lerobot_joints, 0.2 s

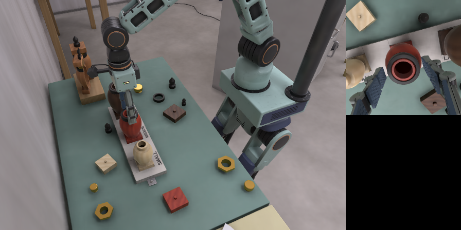R joints -11 24 -15 100 7 57 -7, 514 -6 1048, -1 0 -100, 0 -100 0, 69. Torso joints 400. Base. Camera 633 652 1673, -28 -65 -70, -92 40 0
{"j1.pos": -11.2, "j2.pos": 24.0, "j3.pos": -15.2, "j4.pos": 99.9, "j5.pos": 7.4, "j6.pos": 57.4, "j7.pos": -6.6, "grip.pos": 50, "t1.pos": 400.0, "forward.pos": 0.0, "left.pos": 0.0, "turn_left.pos": 0.0}

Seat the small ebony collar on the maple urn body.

{"j1.pos": -11.1, "j2.pos": 21.8, "j3.pos": -15.5, "j4.pos": 99.0, "j5.pos": 6.7, "j6.pos": 60.4, "j7.pos": -6.6, "grip.pos": 50, "t1.pos": 400.1, "forward.pos": 0.0, "left.pos": 0.0, "turn_left.pos": 0.0}
